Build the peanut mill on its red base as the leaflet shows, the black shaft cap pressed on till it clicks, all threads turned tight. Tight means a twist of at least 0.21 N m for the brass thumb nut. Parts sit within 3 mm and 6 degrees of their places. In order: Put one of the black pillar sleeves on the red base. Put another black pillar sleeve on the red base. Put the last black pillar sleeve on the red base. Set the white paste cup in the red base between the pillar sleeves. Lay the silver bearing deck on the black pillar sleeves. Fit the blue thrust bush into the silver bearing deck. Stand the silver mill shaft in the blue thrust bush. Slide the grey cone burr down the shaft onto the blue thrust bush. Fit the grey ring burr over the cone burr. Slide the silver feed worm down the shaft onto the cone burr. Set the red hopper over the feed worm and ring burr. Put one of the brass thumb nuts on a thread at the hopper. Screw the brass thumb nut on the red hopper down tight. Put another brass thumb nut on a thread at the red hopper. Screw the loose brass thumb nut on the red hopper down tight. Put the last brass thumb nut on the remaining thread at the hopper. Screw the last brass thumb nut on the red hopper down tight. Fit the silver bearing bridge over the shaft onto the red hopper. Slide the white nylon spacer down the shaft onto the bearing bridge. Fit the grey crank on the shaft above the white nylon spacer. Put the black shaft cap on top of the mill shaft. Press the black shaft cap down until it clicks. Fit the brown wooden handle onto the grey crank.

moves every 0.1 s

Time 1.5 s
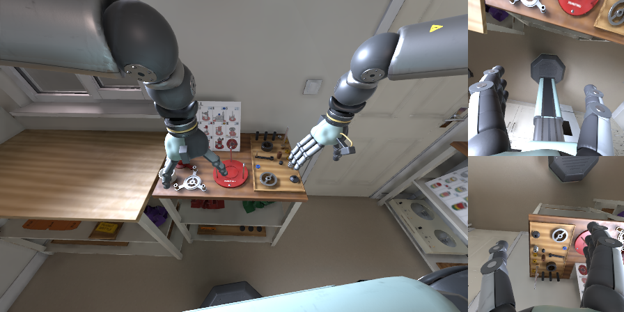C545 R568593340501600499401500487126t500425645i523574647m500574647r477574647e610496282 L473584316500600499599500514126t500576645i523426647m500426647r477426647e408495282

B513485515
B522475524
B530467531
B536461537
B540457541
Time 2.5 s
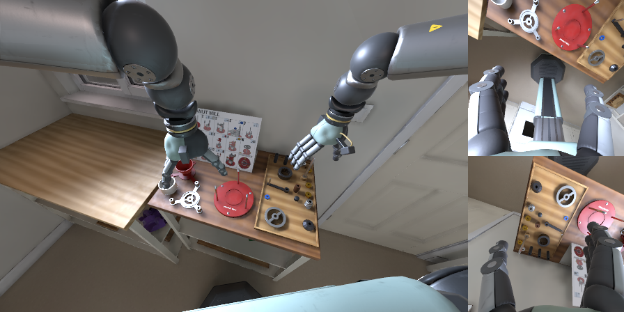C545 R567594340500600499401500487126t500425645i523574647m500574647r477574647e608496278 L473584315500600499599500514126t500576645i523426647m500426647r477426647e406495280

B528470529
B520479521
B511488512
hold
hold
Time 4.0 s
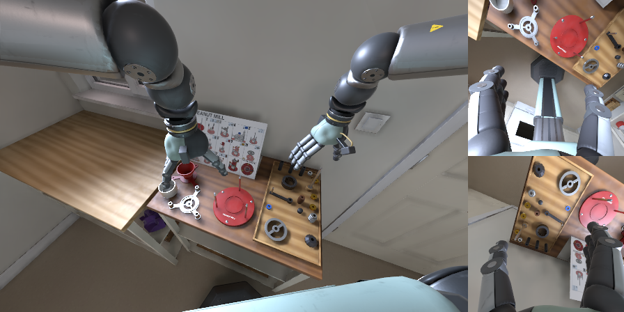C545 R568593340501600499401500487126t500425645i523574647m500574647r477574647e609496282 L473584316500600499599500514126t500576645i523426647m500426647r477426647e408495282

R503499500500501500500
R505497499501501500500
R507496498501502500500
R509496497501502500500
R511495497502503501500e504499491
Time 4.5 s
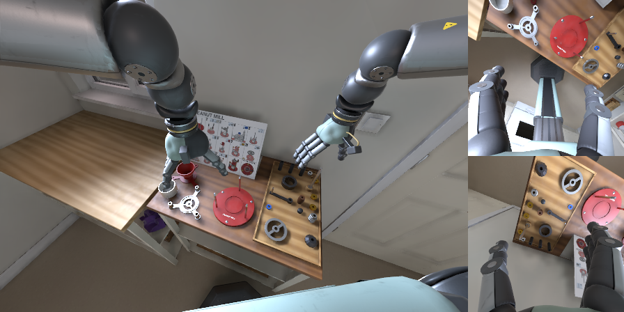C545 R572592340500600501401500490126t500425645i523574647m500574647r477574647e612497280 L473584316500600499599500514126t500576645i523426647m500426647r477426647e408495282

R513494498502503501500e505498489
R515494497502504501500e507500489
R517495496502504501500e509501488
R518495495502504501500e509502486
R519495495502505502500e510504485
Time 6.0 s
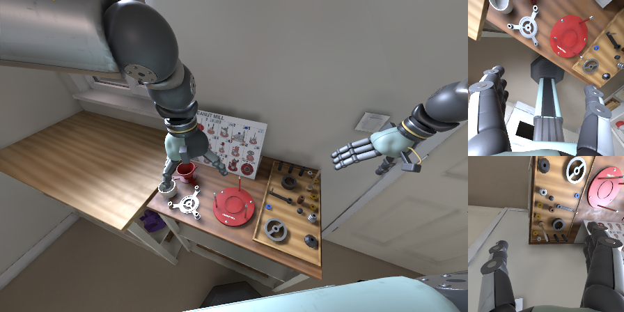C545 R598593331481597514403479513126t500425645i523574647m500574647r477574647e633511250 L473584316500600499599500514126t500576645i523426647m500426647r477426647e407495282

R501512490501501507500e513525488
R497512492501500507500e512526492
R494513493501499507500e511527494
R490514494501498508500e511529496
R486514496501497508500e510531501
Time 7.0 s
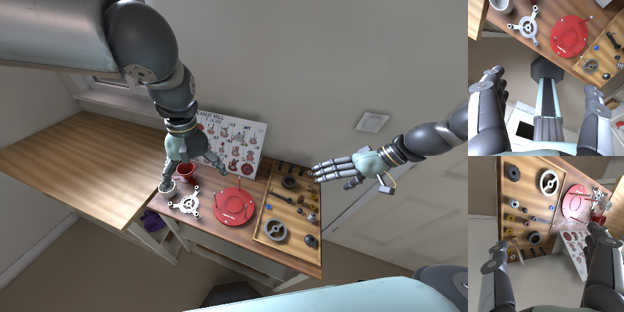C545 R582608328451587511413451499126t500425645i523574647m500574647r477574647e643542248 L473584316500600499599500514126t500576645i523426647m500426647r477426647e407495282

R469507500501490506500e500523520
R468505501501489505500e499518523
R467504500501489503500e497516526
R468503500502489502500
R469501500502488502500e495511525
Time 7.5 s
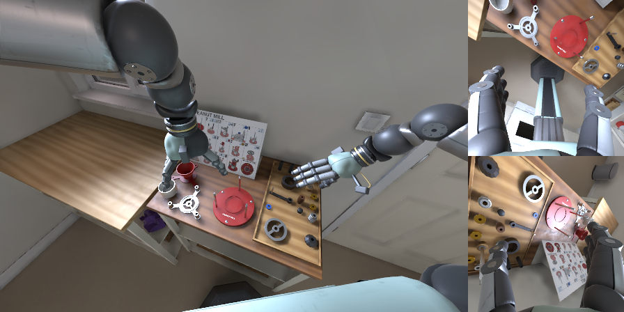C545 R564611328444583502419445480126t500425645i523574647m500574647r477574647e642552260 L473584316500600499599500514126t500576645i523426647m500426647r477426647e407495282

R471500498502488501500e493505527 Le501498501
R473499498503488499500e492501526
R474498498503487497500e491498529
R477498498503487497500e490494527
R482497498503488496500e490490524
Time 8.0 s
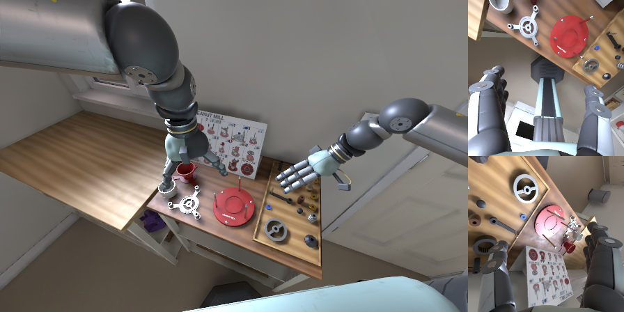C545 R552611328447585493424449459126t500425645i523574647m500574647r477574647e638552274 L473584316500600499599500514126t500576645i523426647m500426647r477426647e407494282

R485496497503489495500e489487523
R488496498503490494500e488484522
R491497498503490493500e490482520
R495496499504491493500e489482516
R498496499503492492500e490478514
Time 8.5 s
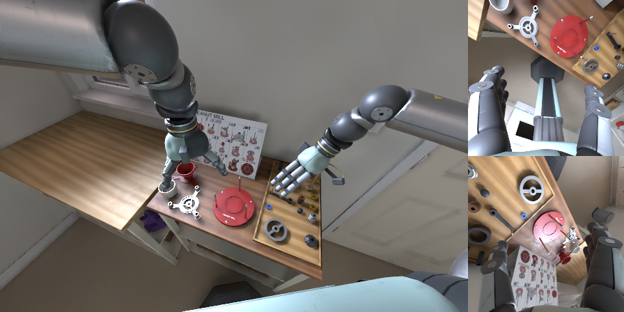C545 R548609327460591490428462442126t500425645i523574647m500574647r477574647e632543284 L473584316500600499599500514126t500576645i523426647m500426647r477426647e408494281

R501496500503492492500e489478513
R503495501504493492500e488479511
R505495501504494491500e490477508
R506494501503495491500e489476507
R508493502503496492500e489478505
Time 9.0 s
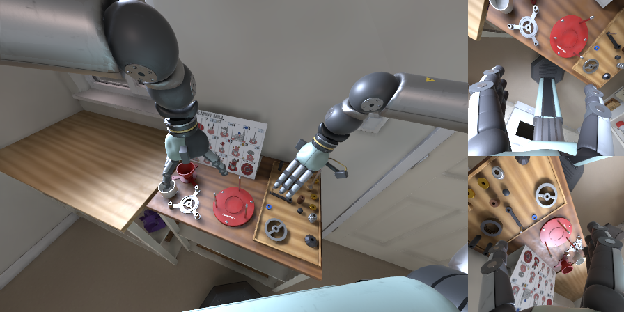C545 R551607329476597492431477432126t500425645i523574647m500574647r477574647e627531289 L473584316500600499599500514126t500576645i523426647m500426647r477426647e408494282

R509494502503497492500e491479503
R510493502503497492500e491479502
R510493502503497493500e491480500
R511493501503498493500e492482499
R510493501502499493500e492483500
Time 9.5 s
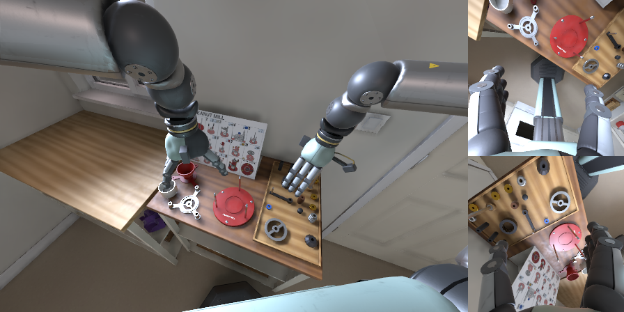C545 R558604331489599496432490428126t500425645i523574647m500574647r477574647e623521288 L473584316500600499599500514126t500576645i523426647m500426647r477426647e408494282

R510493501502499494500e492484499
R509493501502499495500e494487498
R508494501502499496500e495489498
R507495500501499496500e495490499
R506495500501500497500e495491499
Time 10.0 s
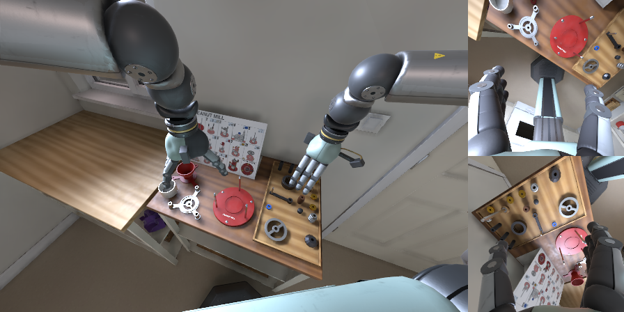C545 R563601332498600499433498426126t500425645i523574647m500574647r477574647e620514287 L473584316500600499599500514126t500576645i523426647m500426647r477426647e408494282

R504496500501500497500
R502497499501500498500
hold
hold
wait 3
R498498498
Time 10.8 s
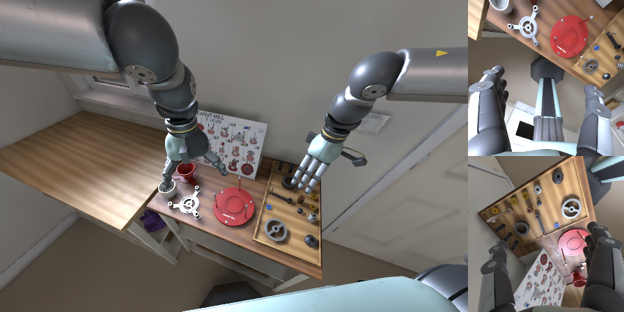C545 R564600332500600500432500426126t500425645i523574647m500574647r477574647e620512286 L473584316500600499599500514126t500576645i523426647m500426647r477426647e408494282

hold
R499498498
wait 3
Ri500505498r500505498
Ri500514493r500514493
Ri500523487r500523487
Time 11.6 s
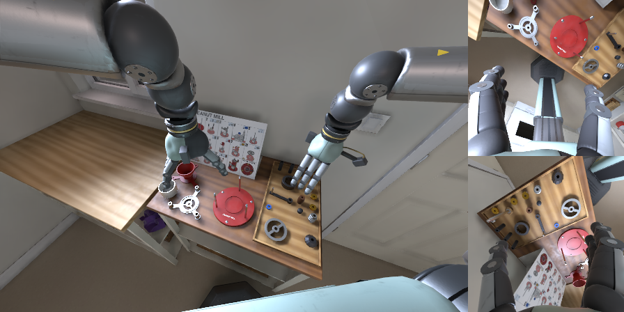C545 R564600332500600500432500426126t500425645i523581643m500574647r477581643e620512286 L473584316500600499599500514126t500576645i523426647m500426647r477426647e408494282

hold
Ri500513491r500513491
Ri500510492r500510492
hold
hold
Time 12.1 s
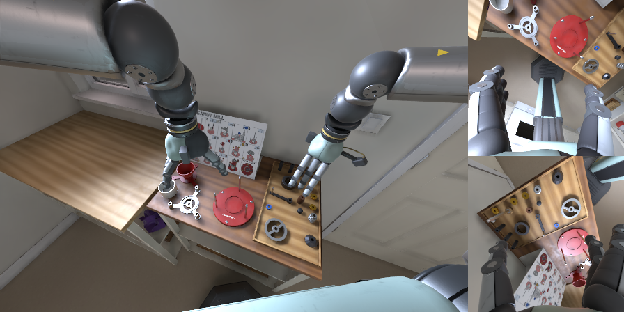C545 R564600332500600500432500426126t500424645i523602630m500574647r477602630e620512286 L473584316500600499599500514126t500576645i523426647m500426647r477426647e408494282

R499502502500499500500t500502500m500499500 L494504502
R499505507500497500500t500505502i500499501m500492503r500499501 L487511507500499500500
R499507512500496499500t500501500i500501500m500499500r500501500 L478520515500498500500
R499509515500495499500t500503500m500497500 L471527521500497500500
R499511516501494500500t500503499m500499498 L467530524501497500500
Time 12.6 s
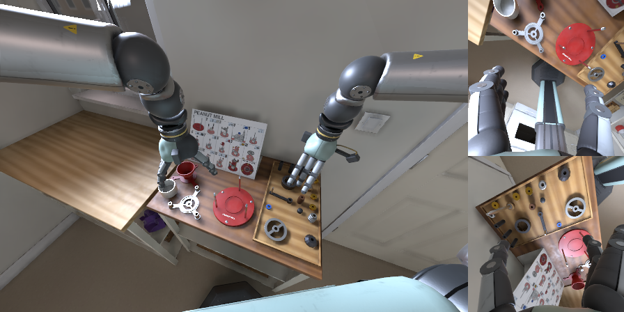C545 R564604338500600499438500422124t500428646i523603629m500570648r477603629e617512290 L463594323500600499599500517126t500576645i523426647m500426647r477426647e403499284

R500512516501494500500m500498499 L466531523501497500500
R501511516500494500500t500503499m500497499 L467531522501497500500
R500510517501494500500t500505500m500496500 L467532523501497500500
R500511517501494500500t500504500i500501499m500495500r500501499 L466532524501496500500
R500512517501494500500t500505500m500495500e491509515 L466531524501496500500
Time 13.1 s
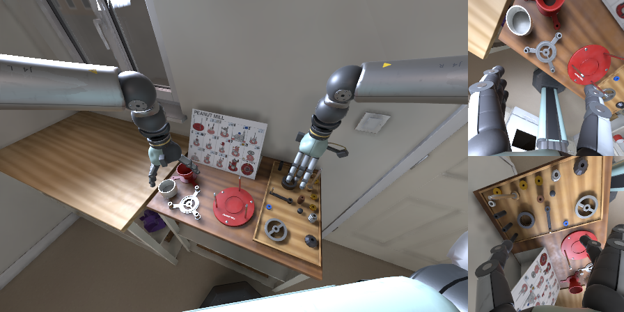C545 R564611348500600500447500415112t500434645i523602630m500564647r477602630e613514296 L445612337500600499597500523126t500576645i523426647m500426647r477426647e395511288

R499511517501494500500t500507500m500495500e491510515 L467531524501497500500
R500511517500495500500t500509500m500495500e492511515 L467531524500497500500
R501511517500495500500t500509500m500495500e491510515 L467531524500497500500e492529510
R500511517501494500500t500507500m500494500e491510514 L468531523501497500500e491534510
R500511516501494500500t500506500e490510513 L468532522501497500500e495531509
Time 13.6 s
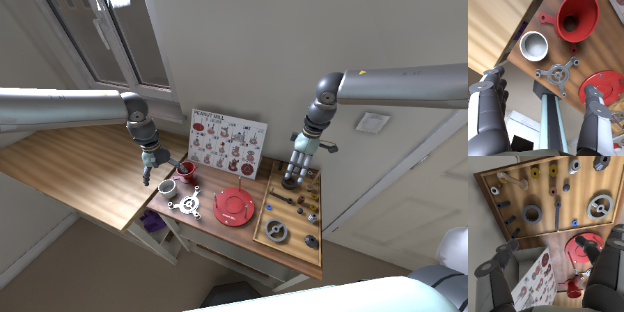C545 R564618358500600500457500410094t500444645i523601630m500556647r477601630e610520303 L427630350500600499596500528126t500576645i523426647m500426647r477426647e391525292

R500511516501494499500t500506500m500494500e490511514 L469531521501497500500e498531509
R500511517501494499500t500506500m500495500 L475529517501497500500e500529509
R500511517500494500500t500507500m500494500 L481527513
R501511517500494500500t500507500m500495500e489511513 L490520507
R501511517501494500500t500507500m500494500e490514513 L498512501
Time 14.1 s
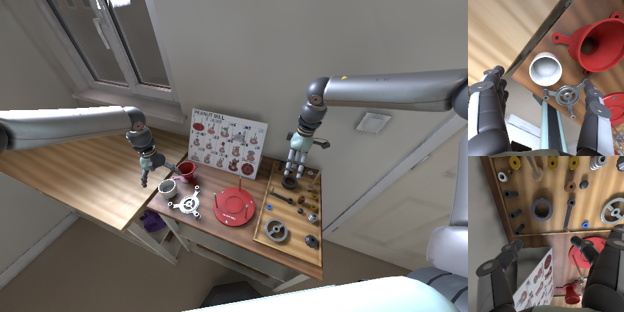C545 R565624367500600499468500405079t500452645i523601631m500549647r477601630e605525309 L417644357501600500595500531126t500576645i523426647m500426647r477426647e391537295

R501512516501494500500t500506500m500495500e488513513 L501505498
R501511516501494500500t500506499m500494500 L501501498
R500510517501494500500t500506499m500495500e486512513
R500511517500494500500t500506500m500494500e485516514
R500512517500494500500t500504500m500495500e484515513
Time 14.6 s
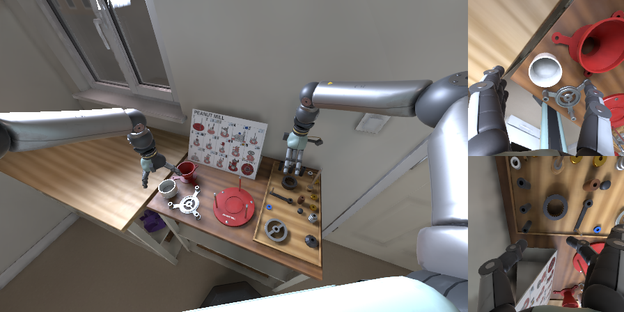C545 R565631377500600499479499402064t500460645i523601631m500541647r477601630e599532315 L417645358500600500595500531126t500576645i523426647m500426647r477426647e391538296

R501512517501494500500t500504500m500494500
R501511517501494499500t500505500m500495500
R501511517501494499500t500505500m500494500
R500513517501494500500t500505500m500495500
R500514517501494500500t500505500m500494500e480520512
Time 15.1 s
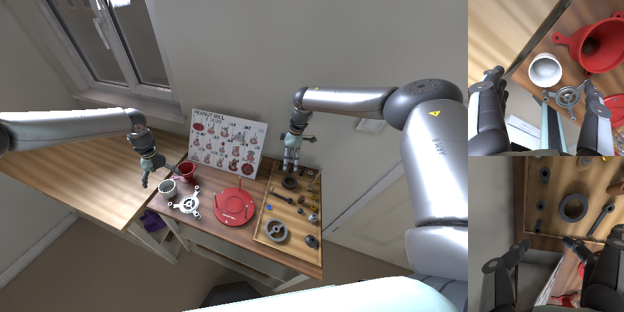C545 R565638388500600500490500400051t500465645i523601631m500534647r477601630e590537321 L417645357500600500595500531126t500576645i523426647m500426647r477426647e391538295

R500517516500494500500t500505500m500495500e478523512
R501518513500495500500t500505500m500495500e479523510
R501515507t500505500m500495500e486519507
R500511501t500503500m500497500e491515504
R500505499t500510497i500499500m500485496r500499500
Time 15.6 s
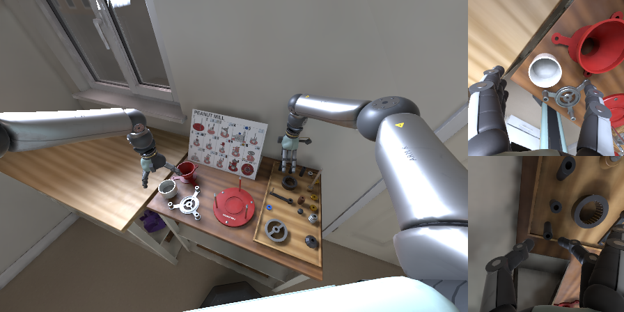C545 R565647392500600500496500400038t500471645i523601631m500527647r477601631e583547324 L417645357500600500595500531126t500576645i523426647m500426647r477426647e391538295

Rt500502500i500501499m500499500r500501499
Rt500506499m500493498
R500499498t500498501i500503498m500504502r500503498
Ri500504496m500503501r500504496
Ri500503497r500503497
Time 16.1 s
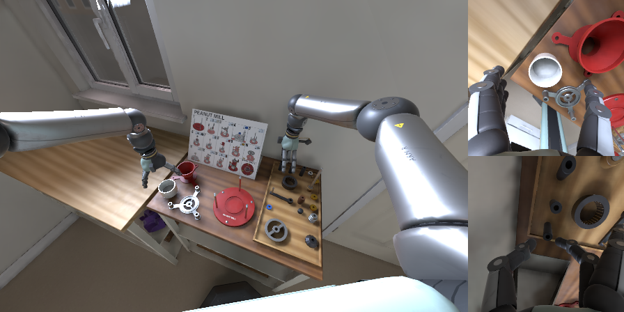C545 R565647393500600500496500400032t500474645i523601630m500524646r477601630e583547324 L417645357500600500595500531126t500576645i523426647m500426647r477426647e391538295

R501499498i500502498r500502498 L500499498
hold
R501499498 L500498498
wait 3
Li500498499r500498499
Li500491496r500491496
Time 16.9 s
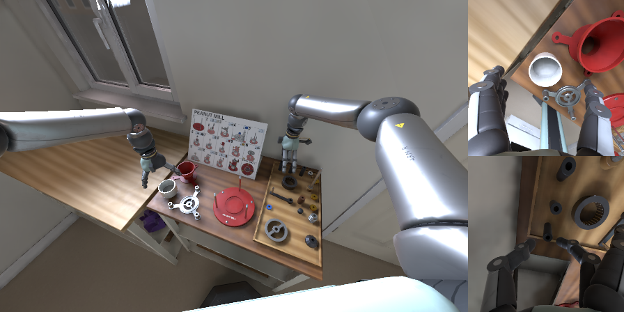C545 R565647393500600500496500400034t500473645i523603629m500525646r477603629e583547324 L417645357500600500595500531126t500576645i523426646m500426647r477426646e390538295

Li500483491r500483491
Li500481489r500481489
Li500480487r500480487
Li500485490r500485490
hold
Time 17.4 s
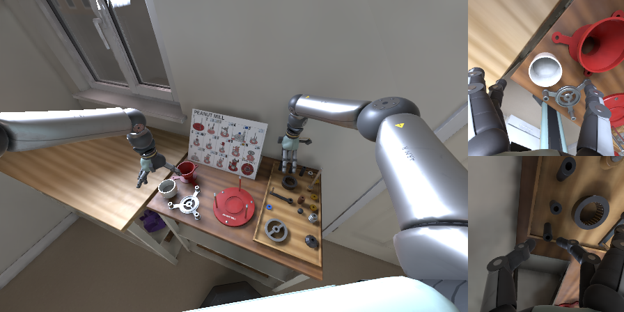C545 R565647393500600500496500400034t500473645i523603629m500525646r477603629e583547324 L417645357500600500595500531126t500576645i523401632m500426647r477401632e390538295

hold
Li500499499r500499499
R499502497 Li500498498r500498498
R498508495
R498515495
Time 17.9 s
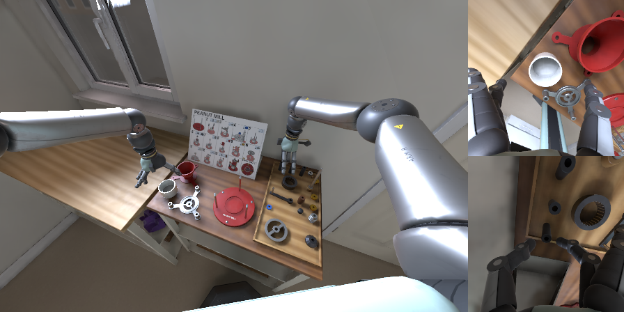C545 R565649392500600500496500400034t500473645i523603629m500525646r477603629e584548324 L417645357500600500595500531126t500576645i523399631m500426647r477399631e390538295

R499520496500499500500
R499520498
R500515498
R499508498
hold
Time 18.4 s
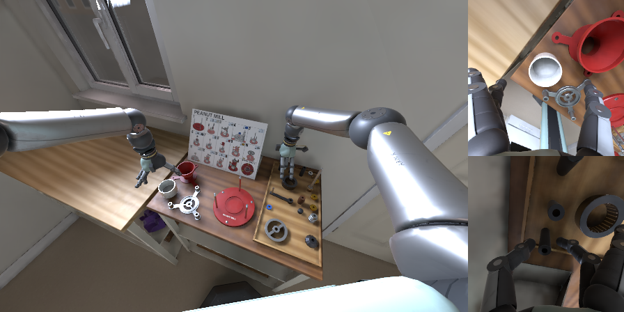C545 R564658391500600500497500400034t500473645i523603629m500525646r477603629e582554325 L417645357500600500595500531126t500576645i523399631m500426647r477399631e390538295

hold
Rt500501500m500499500
Rt500505500m500495500
Rt500508500m500492500
Rt500511500m500489500
Rt500502499m500497499
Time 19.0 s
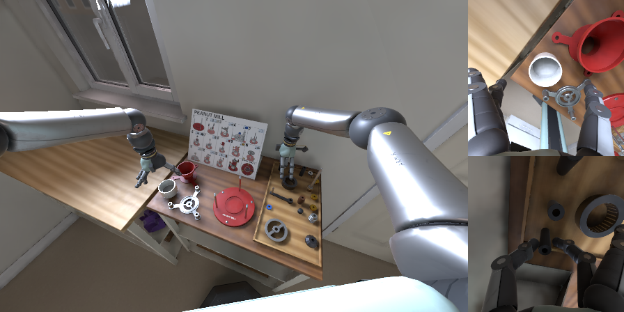C545 R564658391500600500497500400018t500481645i523603629m500517647r477603629e582554325 L417645357500600500595500531126t500576645i523399631m500426647r477399631e390538295

Rt500506498i500497503m500491497r500497503
Rt500501500i500500501m500499500r500500501
Rt500506499i500498502m500492498r500498502
Rt500510497i500496503m500486495r500496503
Rt500512495i500493506m500481492r500493506
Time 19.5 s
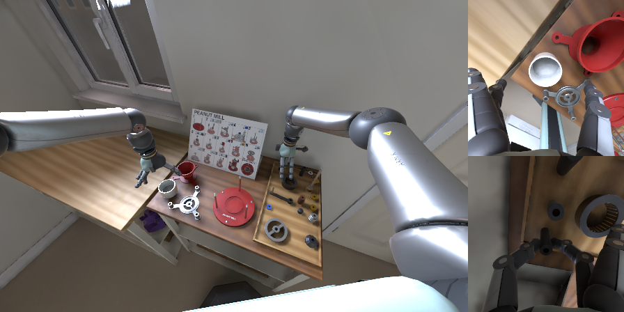C545 R564658391500600500497500400014t500483644i523599633m500514646r477599633e582554325 L417645357500600500595500531126t500576645i523399631m500426647r477399631e390538295

Ri500492506r500492506
Ri500494504r500494504
Rt500511496i500495503r500495503
Ri500494504r500494504
Ri500493504r500493504
R500498498 Lt500498500i500498498m500502500r500498498
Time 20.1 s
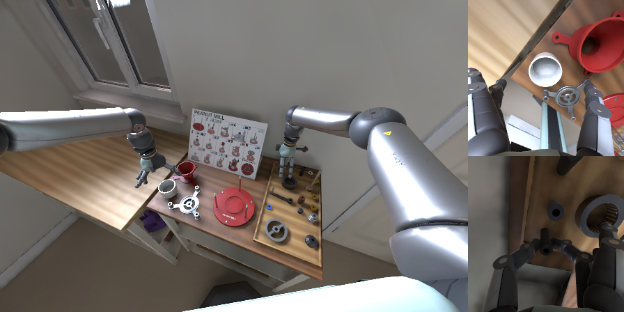C545 R564658391500600500497500400013t500483644i523586641m500514646r477586641e582554325 L417645357500600500595500531126t500575645i523399631m500426647r477399631e390538295

R500492498 Lt500495500m500505500
R500484499i500495502r500495502 Lt500492500m500508500
R500474499 Lt500490500i500498498m500510500r500498498
R500466498i500495502r500495502 Lt500490500m500511500
R500456498 Lt500491500m500510500
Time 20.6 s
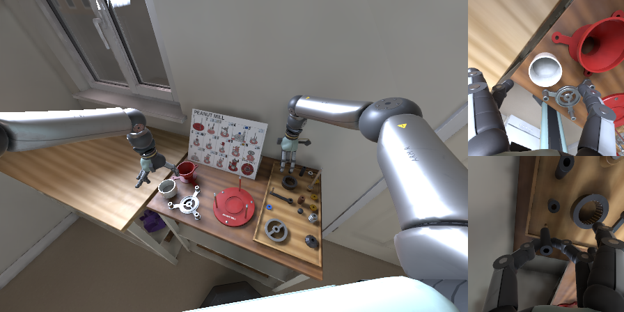C545 R564645391500600500497500400013t500483644i523580644m500514646r477580644e584548324 L417645357500600500595500531107t500564646i523400631m500439647r477400631e390538295

R500449498 Lt500493500m500504500
R498446497500499500500 Lt500497500m500501500
R494447494500498500500 Lt500496501i500499499m500514501r500499499
R483455487499493500500 Lt500504499i500497497m500501500r500497498
R471464481499488500500e492475496 Lt500501499m500500499
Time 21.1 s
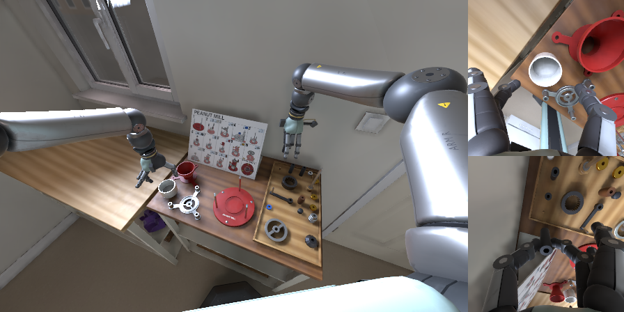C545 R559618388500600500505500400013t500483644i523579645m500514646r477579645e587532321 L417644357500600500595500531094t500560646i523401632m500448647r477400631e390538295

R462477476499485500500e490475496 Lt500499499i500497497m500499499
R458489472499483499500e489482498 Li500496496m500497499
R455495470499481500500e488489500
R456497471499481500500 Li500496496
R456497471499482500500 Lt500499500m500499500
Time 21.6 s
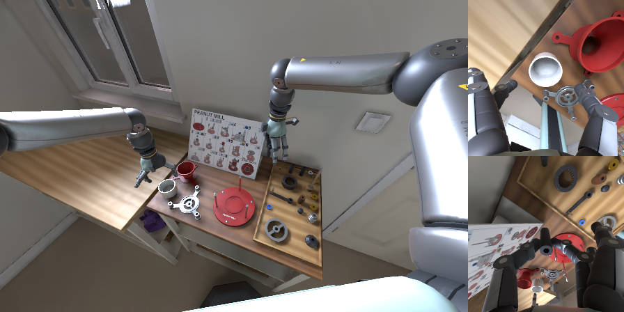C545 R536613374501600499537499407013t500483644i523579645m500514646r477579645e583522319 L417644357500600500595500531096t500558645i523401632m500444646r477398629e390538295

R455497471499482500500
R455497471499481501500
R457497472499481501500
R458501472499482500500
R460506473499483500500
